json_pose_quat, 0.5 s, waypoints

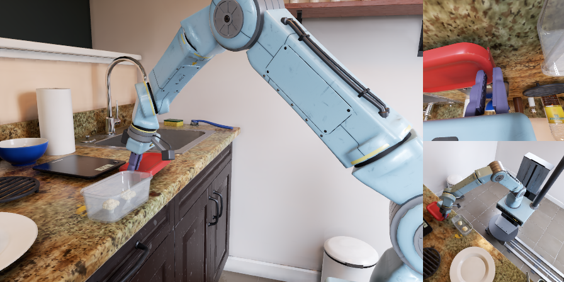R 655 -240 50, 34 -5 -94, 1 100 -5, 11. Camera 253 453 291, 26 -94 -21, -96 -27 2
{"arm": {"position": [0.655, -0.240, 0.050], "rotation": [0.172, 0.003, 0.985, -0.026], "gripper": 0.011}}

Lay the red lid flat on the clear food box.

{"arm": {"position": [0.634, -0.178, 0.126], "rotation": [0.140, 0.037, 0.989, 0.016], "gripper": 0.000}}
